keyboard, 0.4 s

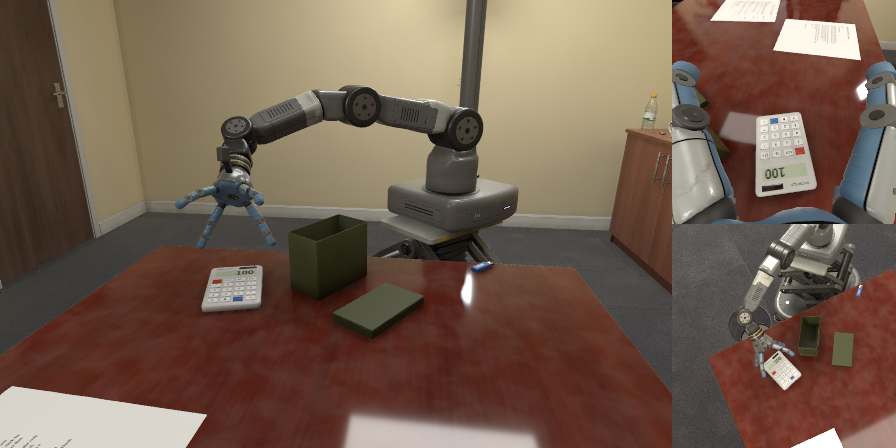R -200 273 772, 2 62 -79, -70 57 43, 126, tips 0 -95 107, 95 0 109, 0 96 108, -96 0 108. Camera 390, 0 32 95, 100 1 0

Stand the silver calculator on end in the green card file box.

> a4 f24 w1 k2 q1 j1
